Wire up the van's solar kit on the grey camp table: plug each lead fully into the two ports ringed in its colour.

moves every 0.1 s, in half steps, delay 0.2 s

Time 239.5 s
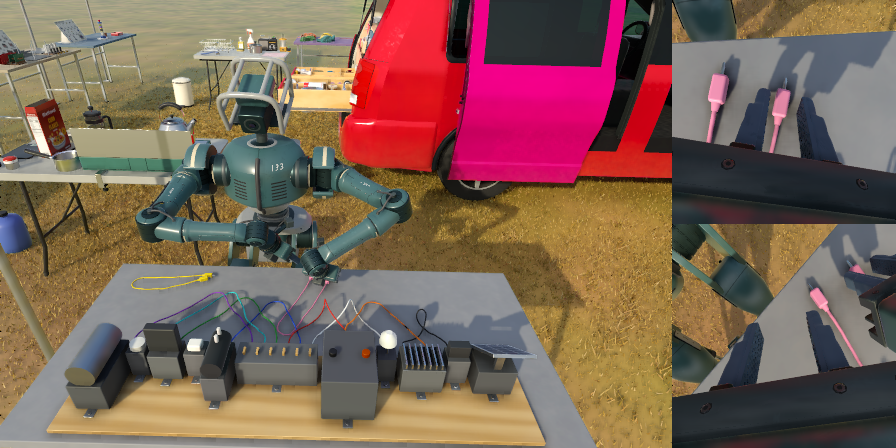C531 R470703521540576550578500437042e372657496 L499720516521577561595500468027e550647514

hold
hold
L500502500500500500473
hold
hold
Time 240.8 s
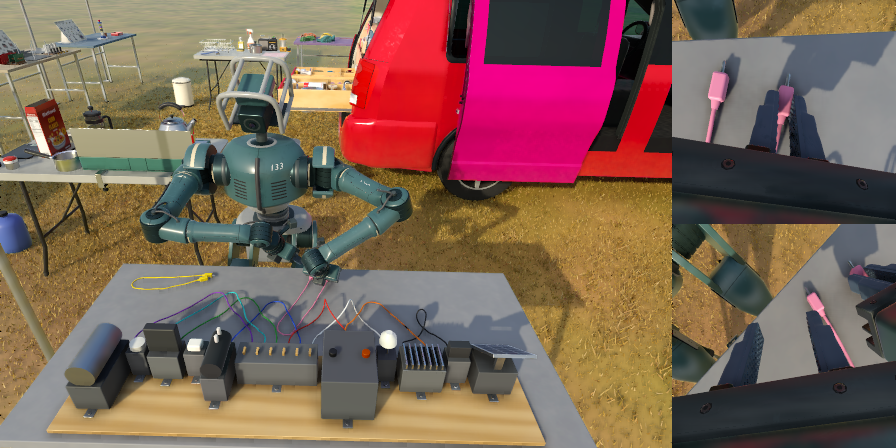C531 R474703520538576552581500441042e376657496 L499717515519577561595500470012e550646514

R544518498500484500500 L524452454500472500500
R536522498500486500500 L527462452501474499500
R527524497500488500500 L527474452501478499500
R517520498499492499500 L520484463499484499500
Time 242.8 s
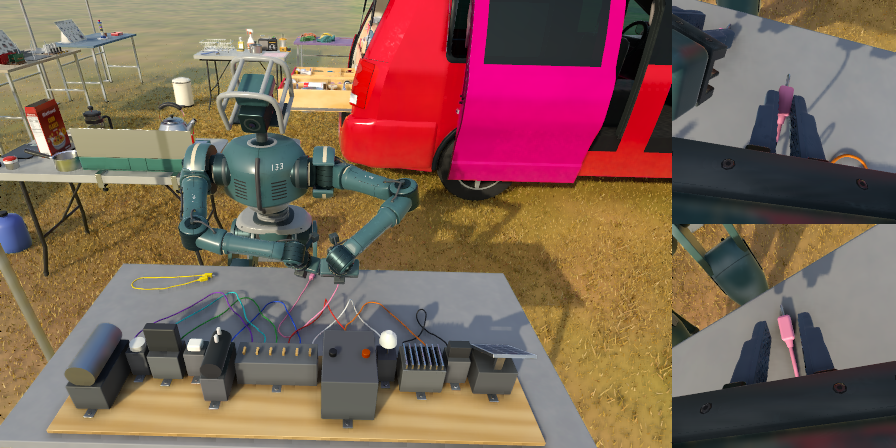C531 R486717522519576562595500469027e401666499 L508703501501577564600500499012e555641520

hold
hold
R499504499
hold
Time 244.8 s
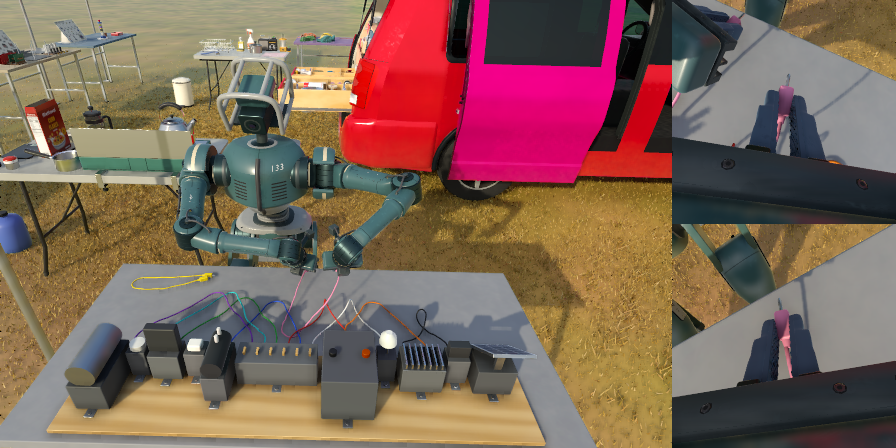C531 R481712521521577561595500468012e395664497 L505693499486577562598500521012e558637523

R440442476501536499500e402464502 L463456485500462500500
R438446476501536501500 L461458484501464501500
R436446474501536501500 L458460484500464500500
R435448475500536500500 L456462484500462500500
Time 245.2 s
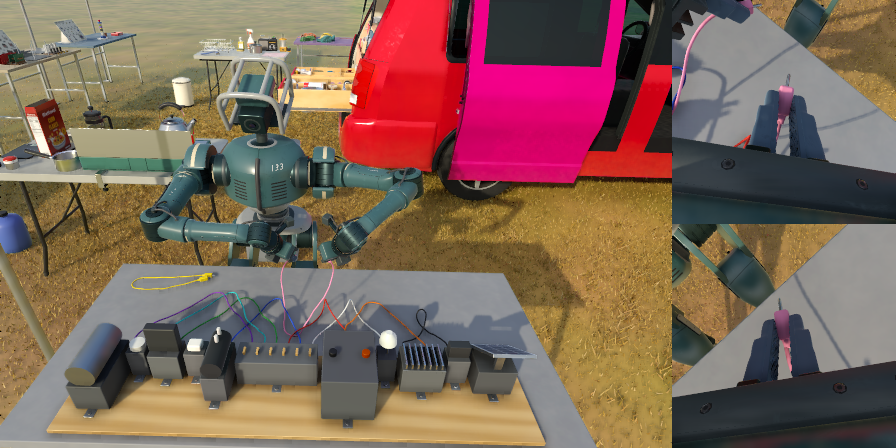C531 R469698516537576553583499444012e373655496 L498682496469576556587500549012e559634526

R435450475500536500500 L453466483500462500500
R432454475500536500500 L453468483501462501500
R432456475500536500500 L450470483501462501500
R431460474500536500500 L450472483500462500500
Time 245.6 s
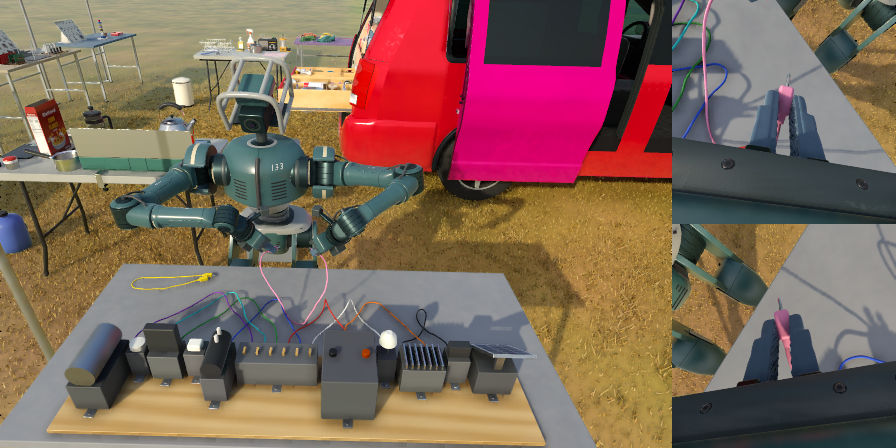C531 R454686510550576541564500423012e352649501 L488674492454576546570500571012e559631527

R431462474501536499500 L447474483500464500500e496478504
R428462474500536500500e429476562 L447476483500464500500
R428464474500536500500 L446478482500462500500
R428468474500536500500 L446482482499462501500
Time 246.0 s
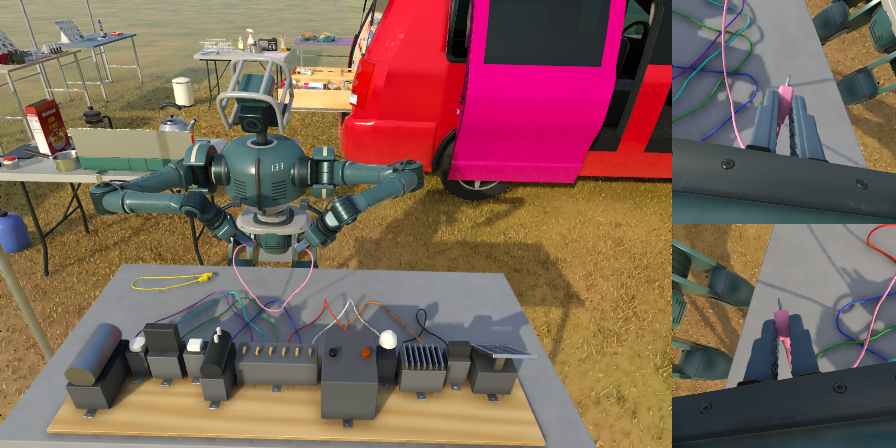C531 R439677504560575526540500408012e334644513 L477668489443576531547499588012e559628527

R426470475500536500500 L444486483500462503500
R425472474500536500500 L443488482501462501500
R425476474500536500500 L443488482500462500500
R425478471500538500500 L443492479500462500500
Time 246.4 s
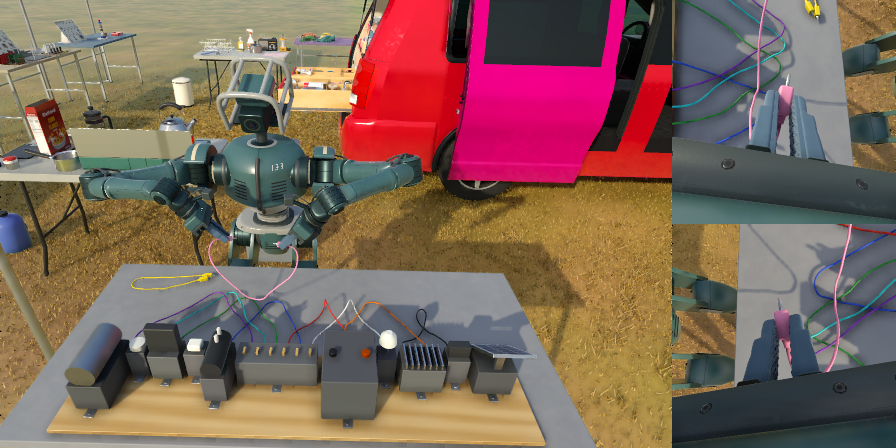C531 R422669498565575508513499401012e320641528 L464664485436576513520500598012e557623527

R425480471500538500500 L443496479500464500500
R425484471500536500500 L443500479500464500500e457450488
R424488469500536500500 L443504476500462500500e448440490
R425492468500536500500 L443508476499462501500e438436491
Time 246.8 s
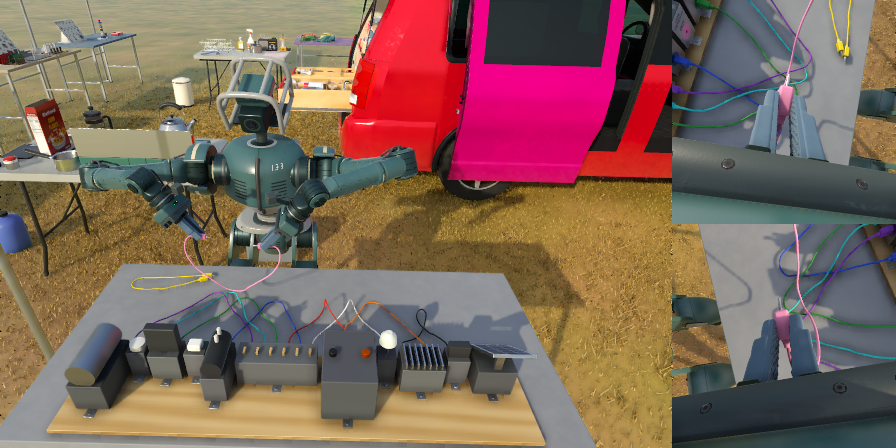C531 R406664492565575489484500401012e312641543 L452662480435576495492500600012e551616524

R424496466500536500500 L445512475499462501500
R425502465500538500500 L448518472500462500500
R427508464500538500500 L449522471500462500500
R430514461500536500500 L453526469501462501500
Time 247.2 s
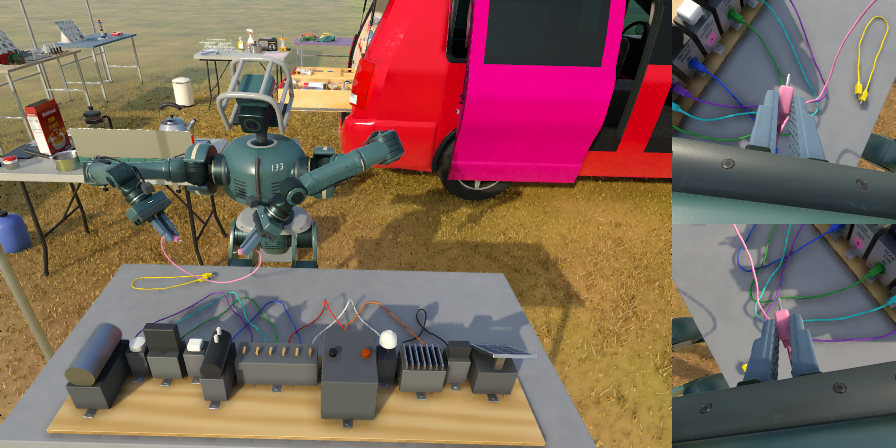C531 R389662484560575472458500409012e308643554 L439664475439575476464500593012e537602522

R431520460500536500500 L456530469501462501500
R444522465499532501500 L466528471500468500500
R464518476499522501500 L480520481499478499500
R480514483500514500500 L491516487500484500500
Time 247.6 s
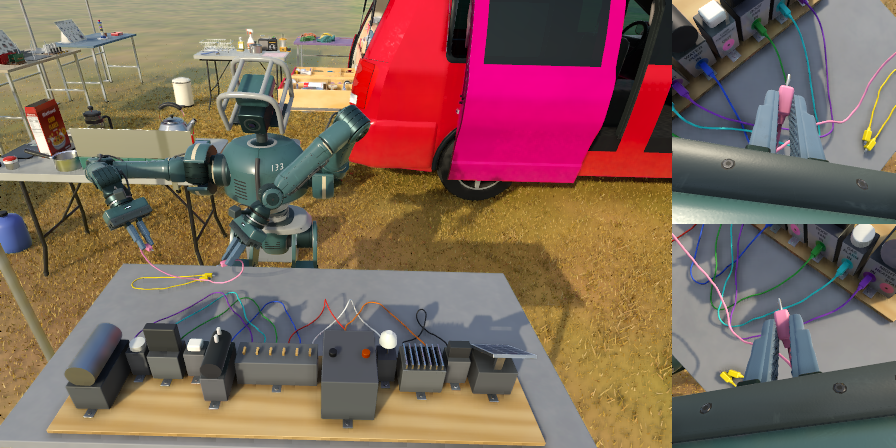C531 R375664477552574458437500423012e306645561 L430669469446575462442499581012e509587524

R484512485500512500500 L492514488500486500500
R482512486500512500500 L491514490500488500500
R482512486500512500500 L489514491500488500500e463504504
R482516484500512500500 L491516490501488499500e472508496
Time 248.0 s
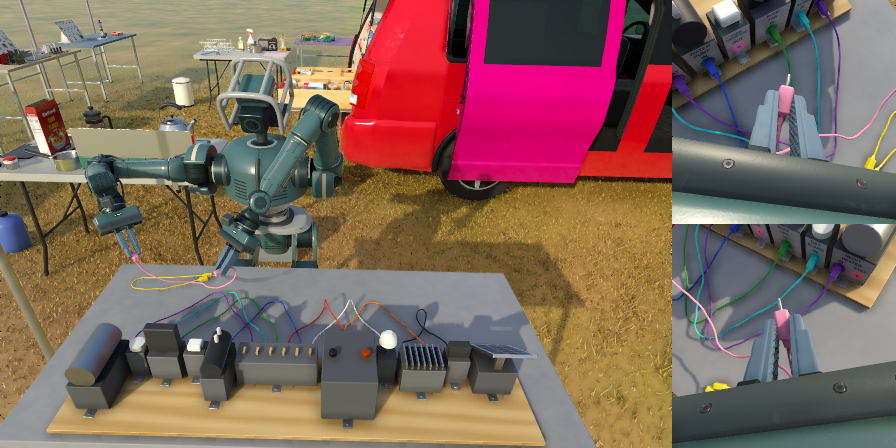C531 R367668471544574450425500434012e306645563 L425674464454575452428500570012e490583529

R484522479500516500500 L489522485501484499500e469512490
R483526478500518500500 L488524484500482500500e483518478
R481526476499518501500 L490522482499480501500e499524469
R480530472499520501500 L490524480499478501500e505530461
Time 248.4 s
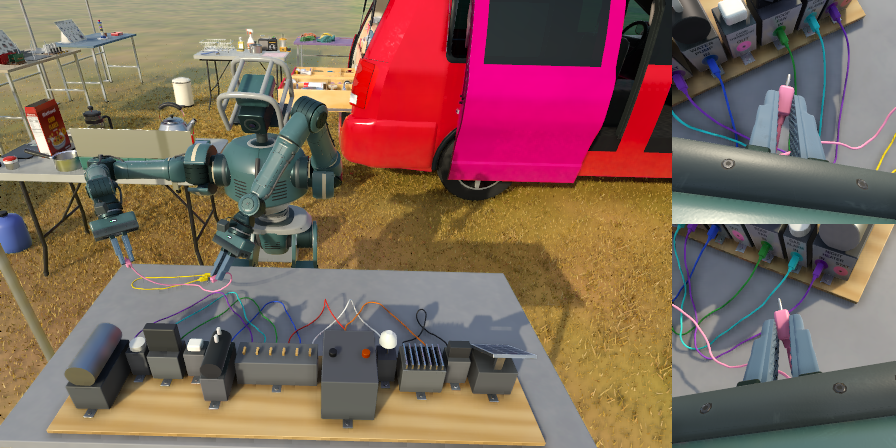C531 R363672467539574445418500443012e306646563 L423677461459575449422500562012e483584528

R481546464500528500500 L489536473500472500500e500544449
R483560454500534500500 L488546465500466500500e493556442
R488568451500538500500 L492552464500462500500e489564443
R494570452499538501500e511504450 L493552466499462501500e484570447
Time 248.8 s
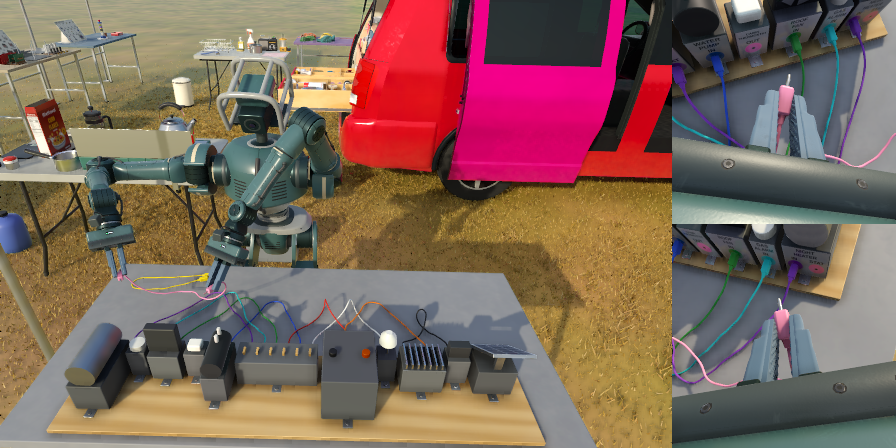C531 R359680461529574439410500457012e306646560 L420684457469575441412500548012e483591520

R501570453499538501500 L496552466499462501500e484574452
R505566455499536501500 L499554466500464500500e484578455
R508566461500532500500 L503554468499466499500e488582460
R509556465499524499500 L503552470499472499500e490580466
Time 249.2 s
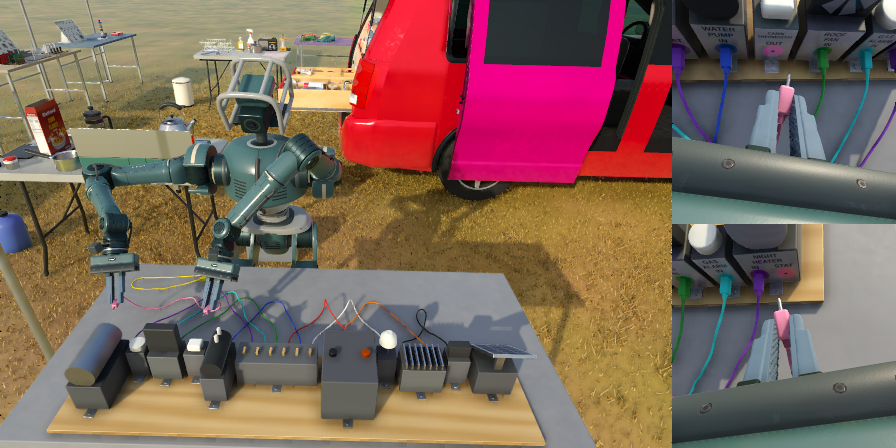C531 R357693452513574434402500480012e309648549 L419694450484574435403500524012e479607508

R506548473500512500500 L503548473500486500500e500568473
R502536482 L502536479e507550481
R500518492 L502518490e508524490
Le503506497
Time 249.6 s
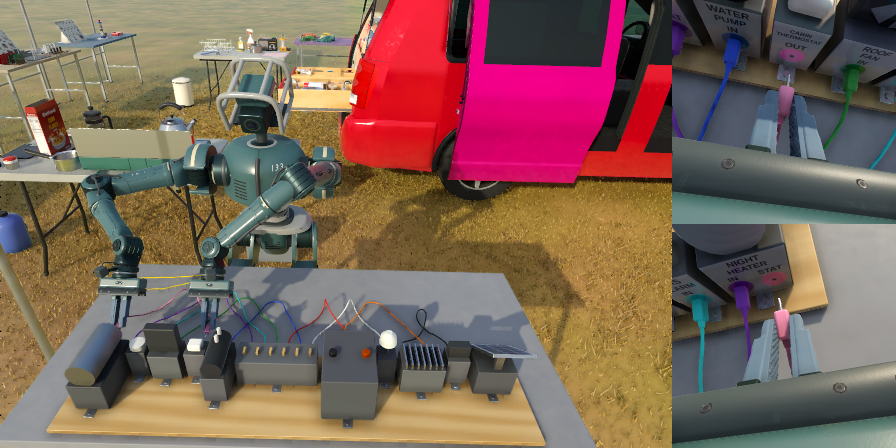C531 R360708443500574433400500501012e314652538 L419707442500575433400500501012e478623500

R501498501 L499500501500500500500
hold
hold
hold
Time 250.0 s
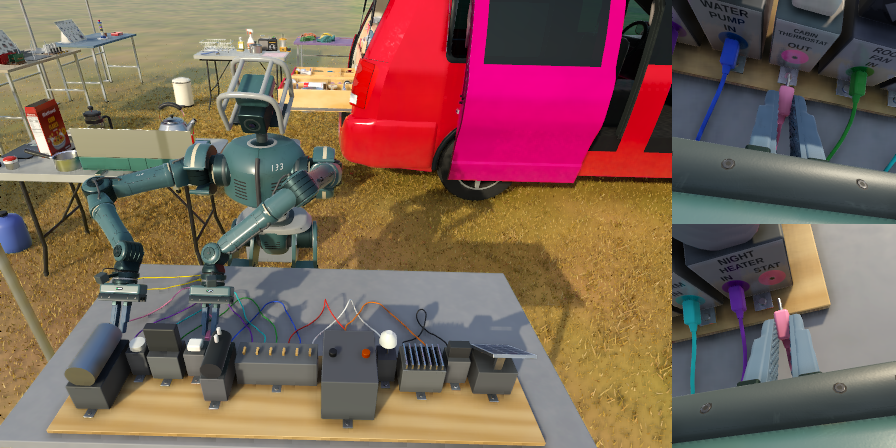C531 R360711442499574433400500501012e314653537 L419709441499574433400500501012e479627499

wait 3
R500502497 L500502500
R503510492 L496510496
R505516488 L493516490
R502514482 L495514486
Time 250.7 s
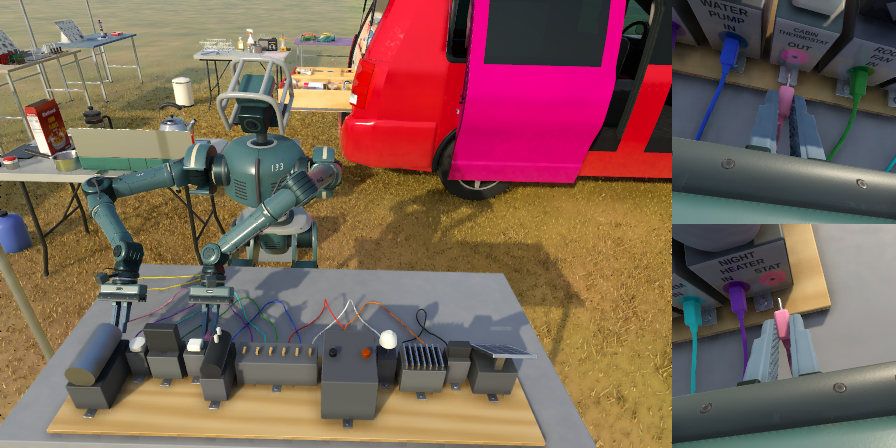C531 R360711441500574433400500501012e314653536 L419709441499574433400500501012e479627499

R501506480 L499508484
R502502485 L501502486
R501500489 L499500487
R498500489 L499500487
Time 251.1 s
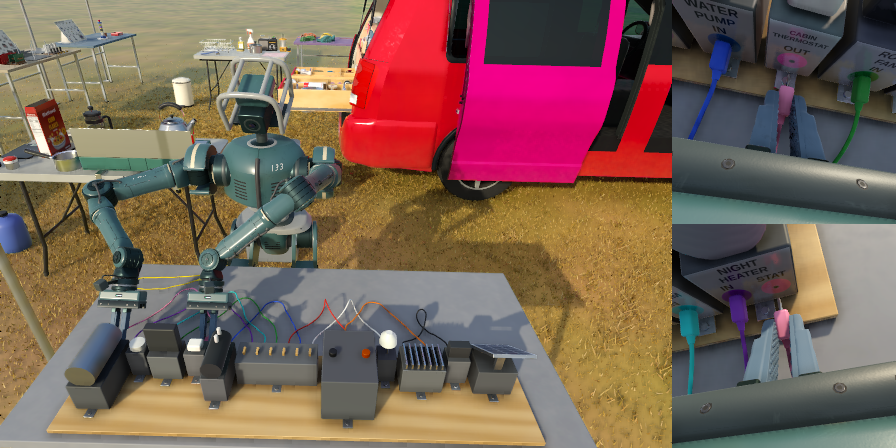C531 R361713437500574433400500501012e316654533 L418712438499575433400500501012e477630498

R501500486 L499500487
R501500486 L499500487
R499500487 L499500487
R499498484 L499498484
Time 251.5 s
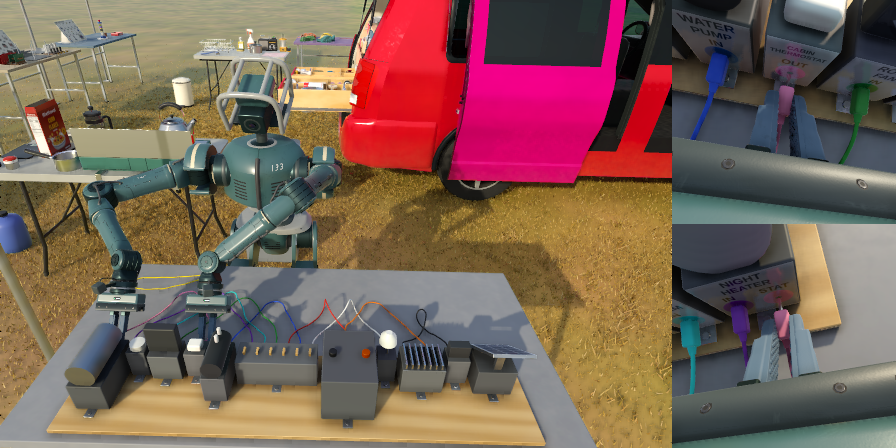C531 R361713434500574433400500501012e318654531 L418712435499575433400500501012e477632498

R500498479 L501498480
R498496477 L501498475497500500500
R500496479 L500498473
R498496474 L500498467
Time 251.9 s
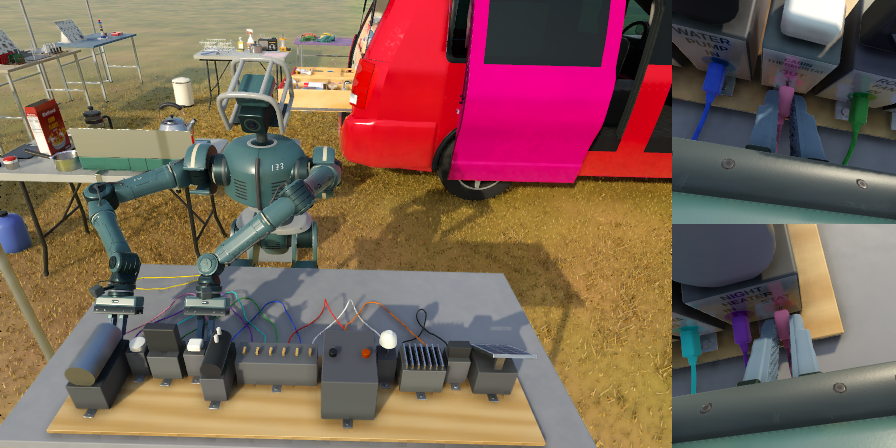C531 R361713432499575434400500501012e319654529 L418712433499575434400500501012e477633498

R499496472494500500500 L500498465
R499496472 L500498467
R500496470 L502498463
R500496467 L501498462
